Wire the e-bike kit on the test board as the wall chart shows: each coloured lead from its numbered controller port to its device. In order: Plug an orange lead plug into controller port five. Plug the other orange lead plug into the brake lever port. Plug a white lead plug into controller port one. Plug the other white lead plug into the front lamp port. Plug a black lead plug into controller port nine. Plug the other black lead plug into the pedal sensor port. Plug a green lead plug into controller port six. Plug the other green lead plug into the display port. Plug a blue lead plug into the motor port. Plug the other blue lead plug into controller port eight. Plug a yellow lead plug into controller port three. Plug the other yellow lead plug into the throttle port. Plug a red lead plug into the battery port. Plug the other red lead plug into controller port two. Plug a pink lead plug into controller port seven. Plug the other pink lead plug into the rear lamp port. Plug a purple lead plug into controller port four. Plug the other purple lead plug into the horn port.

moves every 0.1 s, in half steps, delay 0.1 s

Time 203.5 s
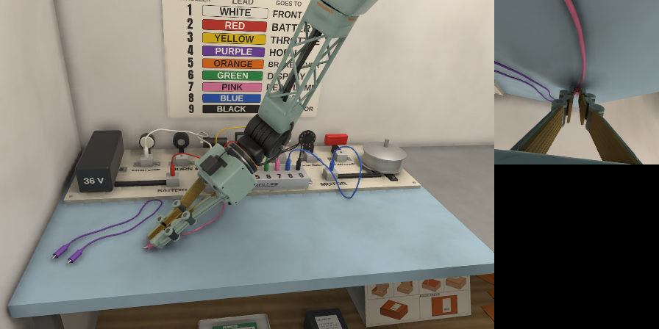C529 R463635402431557455555500416011e565482407

R500444500509488496500
R498422500516482490500
R503406505522478487500
R511400514525476484500
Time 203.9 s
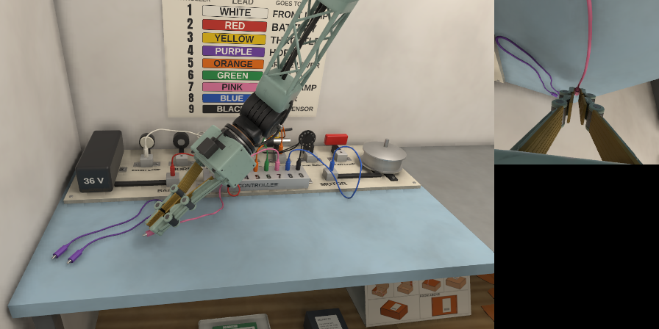C529 R463620402438564455563506422011e568467402

R531408528527478484500
R549420542527482482500
R564438557526484480500
R575454567528484477500
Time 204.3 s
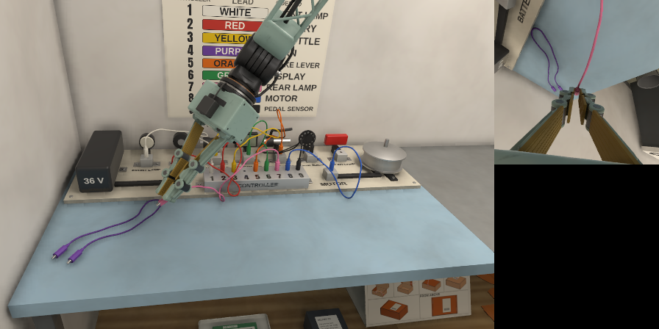C529 R472604410451578461573512432011e576449397

R580466570528486477500
R582468569530488477500
R584470571531488476500
R584470571531488476500
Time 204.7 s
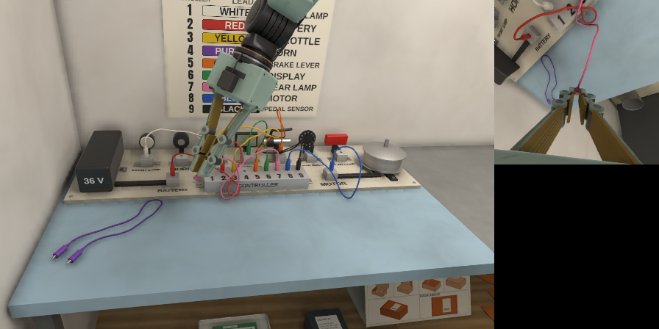C529 R487598422463588471579514441011e582440396

R584472571533488476500
R584470569534490478500
R584472569534490478500
R586472569532490478500
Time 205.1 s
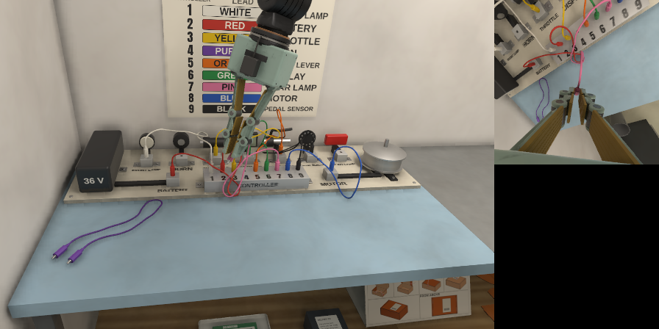C529 R504592436476596488585515450011e590430393

R584472571532490478500
R584474569532488480500
R586476570532488480500
R586480570530490481500
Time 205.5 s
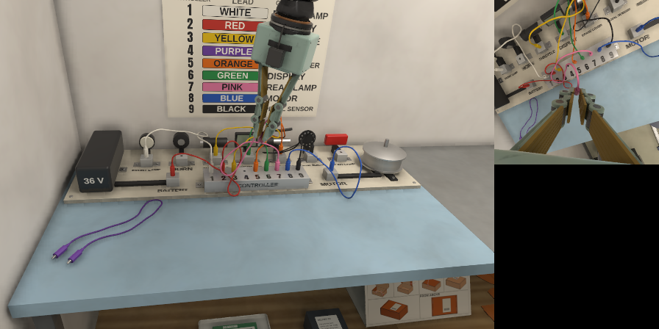C529 R524586452488599509591515462011e599421389

R586486570530490481500
R586490572529488483500
R588496572527488485500
R588500572525488486500
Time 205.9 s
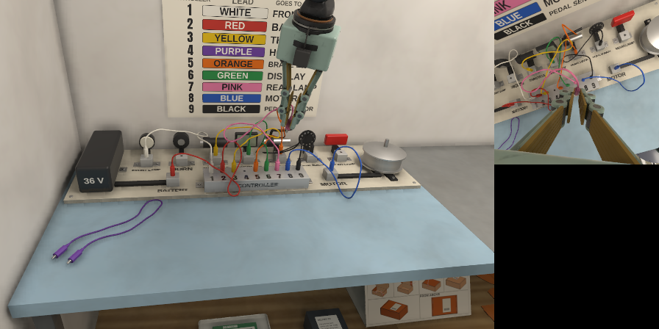C529 R539584465495597524595512471011e603417389

R588502572525488486500
R588504572524488488500
R589504574522488489500
R589504574521488491500
